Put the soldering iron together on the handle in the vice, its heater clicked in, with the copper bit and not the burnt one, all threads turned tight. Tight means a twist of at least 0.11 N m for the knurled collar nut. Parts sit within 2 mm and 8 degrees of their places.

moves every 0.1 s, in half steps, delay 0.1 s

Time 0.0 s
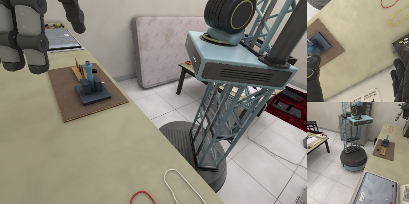C538 R460523317500600500495500400152t500408676i530590678m500590678r470590678e528401395

hold
Ri500503499r500503499
Ri500513494r500513494
Ri500520490r500520490
Ri500528483r500528483
Ri500522485r500522485
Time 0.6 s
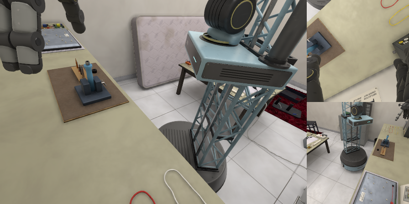C538 R460523317500600500495500400152t500408676i530605671m500590678r470605671e528401395

Ri500512491r500512491
Ri500506494r500506494
hold
hold
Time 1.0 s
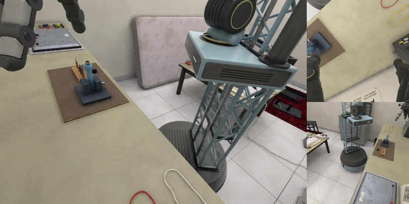C538 R460523317500600500495500400152t500407676i530622660m500590678r470622660e528401395

R497502507500508500500t500504500m500497500
R493504518500518500500t500507500m500493500
R485510539498540500500t500510500m500490500
R475516562498564500500t500510500m500490500
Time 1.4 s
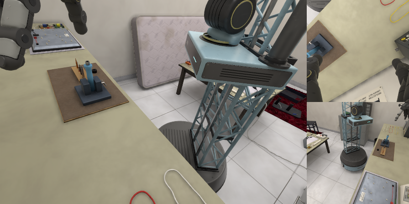C538 R459524320500600500485500401149t500413676i530619662m500585679r470619662e528401395

R466522580498580500500t500510499m500490499
R464526588498590500500t500508499m500490499
R462526591498596502500t500507500m500489500
R462524593499596504500t500506500m500489500
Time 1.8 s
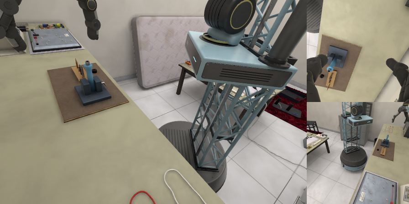C538 R452529337499600499430498429124t500424676i530619662m500571678r470619662e531400399

R462526593499596504500t500507500m500489500
R460526593498596502500t500507500m500489500
R460524591500596502500t500508499m500489500
R462526591503596504500t500508499m500488500
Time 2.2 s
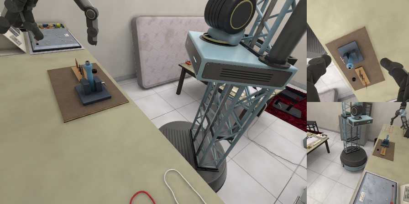C538 R443534357496600499400496494104t500431676i530619662m500558678r470619662e531399401

R462526591503596504500t500509500m500488500
R462526591503594504500t500509500m500488500
R460526591503594504500t500509500m500488500
R460526591503596504500t500509500m500488500
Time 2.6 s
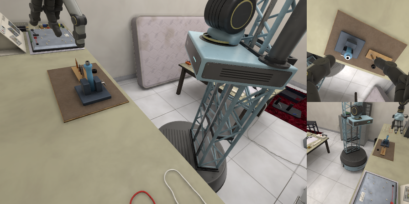C538 R435540377496600504422494562080t500441676i530619662m500544678r470619662e528401401

R460526591504596501500t500509500m500488500
R460526591504596501500t500510500m500488500
R460528589504596501500t500511500m500488500
R462530591504596501500t500512500m500495500
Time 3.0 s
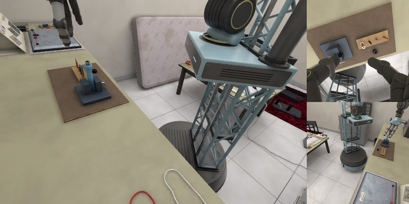C538 R426546397499600508483492598056t500451676i530619662m500530678r470619662e520405398

R463542582504588501500t500512500m500495500
R467558573504578499500t500512500m500497500
R476570555502554500500t500512500
R484576536502522502500t500512500
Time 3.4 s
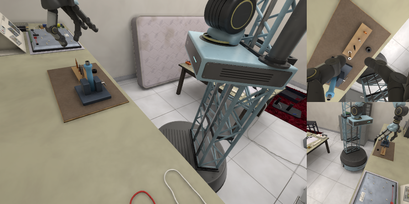C538 R419556414505599509544490589036t500464676i530619662m500524678r470619662e506413395

R493566520t500501499m500496499
R499546506t500503499i500503498m500492498r500503498
R500524500t500502500i500506495m500500501r500506495
Rt500504501m500502501
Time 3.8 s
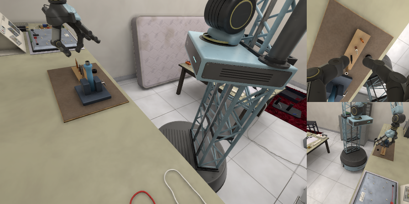C538 R418569418505599509549489587025t500470675i530620661m500519677r470620661e497420395

Rt500504501m500504501
Rt500501500i500501499m500499499r500501499
Rt500502500m500501500
R502504502
R505514503
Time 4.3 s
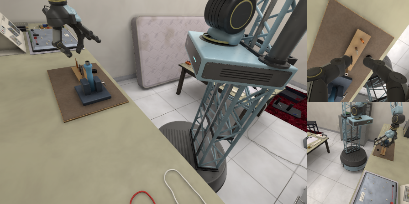C538 R418569418505599509548489587024t500474676i530624657m500521678r470624657e496420394

R507530505
R507548505
R505560503
R502562502
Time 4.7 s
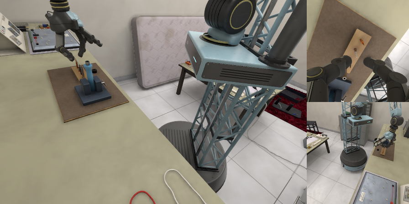C538 R419575418505599509548489587024t500475676i530624657m500522678r470624657e493423394

R502548500
R502532500
R500516500
R500506500
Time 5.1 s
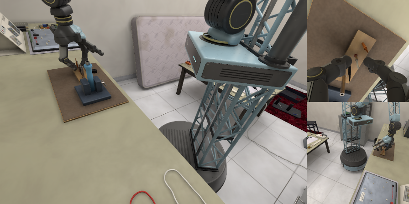C538 R419586419505599509548489587024t500475676i530624657m500522678r470624657e488428394

R500500500
hold
Rt500501500m500499500
R500502500t500504500m500496500
R498504498t500505500m500495500
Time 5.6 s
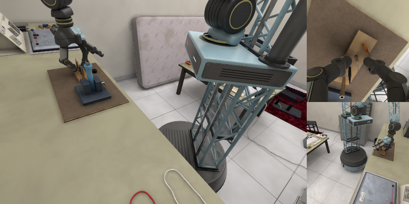C538 R419587418505599509548489587023t500475676i530624657m500522678r470624657e487429394

R498504498t500505500m500495500
Rt500505500m500495500
Rt500505500m500495500
Rt500505500m500495500
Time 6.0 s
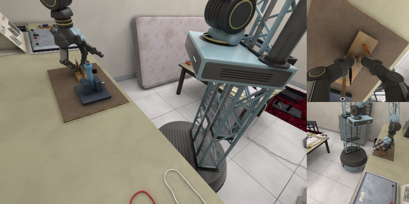C538 R419588418505599509548489587012t500481676i530624657m500516678r470624657e487429394

Rt500505500m500495500
Rt500505500m500495500
R500494500t500501500m500499500
R500484500t500503498i500499501m500495497r500499501
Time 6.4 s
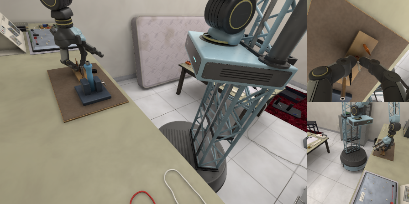C538 R419588418505599509548489587004t500485676i530624657m500512679r470624657e487429394

R500468500t500505497i500495504m500490495r500495504
R502452500t500507496i500493506m500488494r500493506
R507434493t500507497i500493506r500493506
R513418481i500492506m500489496r500492506
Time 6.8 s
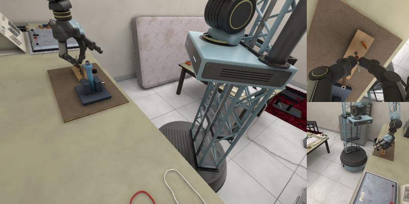C538 R419579418505599509548490587001t500486675i530619662m500511677r470619662e490426394

R527414460i500492506r500492506
R545424439i500492506r500492506
R558436420i500492505r500492505
R563444413
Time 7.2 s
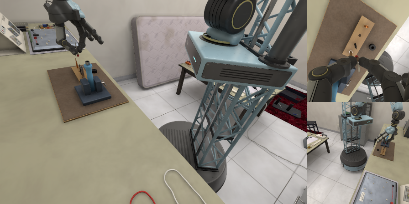C538 R426562408504599509548490587001t500486675i530611668m500511678r470611668e505415391

R563450411
R561454413i500495503r500495503
R556464420i500494503r500494503
R550480432
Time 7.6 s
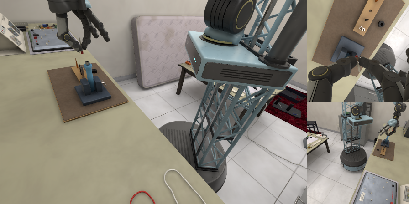C538 R440551389504599510548490587001t500486675i530604672m500511678r470604672e522406387

R535492449
R522500467i500496502r500496502
R511500484
R505500493
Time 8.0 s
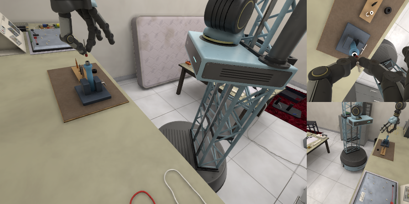C538 R447550379505599510548489587001t500486675i530598675m500511678r470598675e529404385

hold
hold
R498502502
R498510500
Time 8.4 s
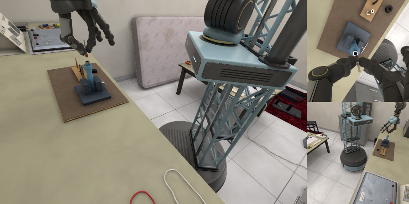C538 R447550379505599509548489587001t500486675i530596676m500511678r470596676e529404385

R498518498500500498500
R498520498
R500516500
R500510500
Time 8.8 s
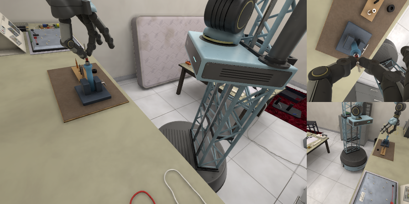C538 R447554378506599509548489587001t500486675i530596676m500511678r470596676e527405384

R500508500
hold
hold
hold
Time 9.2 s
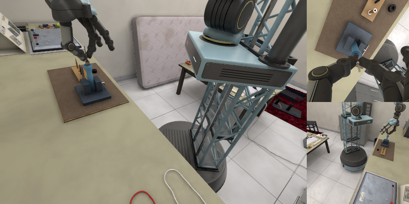C538 R447555378506599509548489587001t500486675i530596676m500511678r470596676e525406383

R500502500t500513495i500502498m500480490r500502498
R500504500t500521490i500503498m500468482r500503498
R500504500t500524488i500501499m500464478r500501499
R500506500i500499501m500463478r500499501
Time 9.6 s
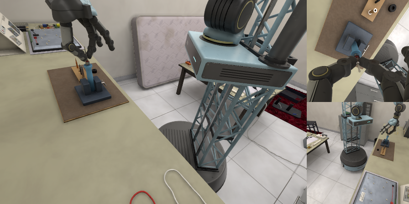C538 R447555378506599509548489587000t500487675i530598675m500510677r470598675e525406383

R500508500t500524488i500497501r500497501
R500510500
R500512500i500498501r500498501
R500516500
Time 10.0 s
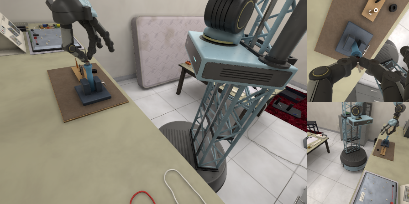C538 R447556378506599509548489587000t500488675i530595676m500510677r470595676e525406382

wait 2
R500508502
R500502502
R500498502
R500494502
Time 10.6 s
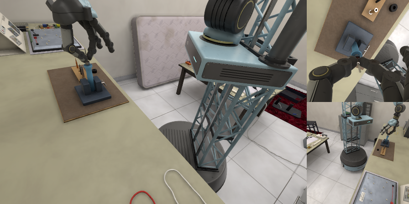C538 R447557378506599509548489587000t500488675i530595676m500510677r470595676e524406382

R500494502
R500494500
hold
hold
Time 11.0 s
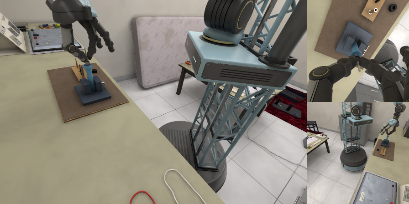C538 R447556378506599509548489587000t500487675i530595676m500510678r470595676e525406383

R500498500t500513494m500480490
R500500502t500500499m500499500
Rt500499500m500501500
hold
Rt500500499
Rm500501500
Rt500496500i500502499m500505500r500502499
Rt500491500i500515492m500511499r500515492
R500500500t500488501i500517491m500510500r500517491
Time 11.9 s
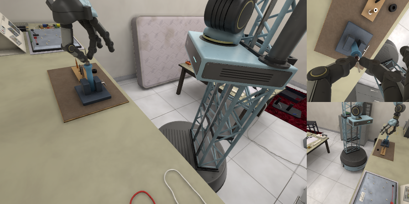C538 R447556378506599509548489587006t500484675i530595676m500513678r470595676e525406383

Rt500493500i500516490r500516490
R498500500t500499500i500515489m500501500r500515489
R489500506i500513490m500499500r500513490
R478502514i500510492m500499500r500510492
